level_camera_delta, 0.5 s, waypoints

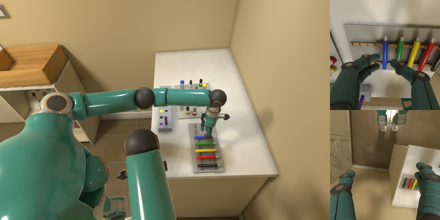R -76 591 219, 0 100 0, -20 0 98, 126, tips 0 -75 146, 12 74 147, -12 74 147. L 137 803 555, -12 99 1, -1 0 -100, 22, tips 0 20 145, 12 -19 146, -12 -19 146. Base. Camera 1670, -6 75 66, 100 7 0

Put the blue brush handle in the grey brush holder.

R500500500 L499534500500500500499t500499500i500500500m500500500 B500500500
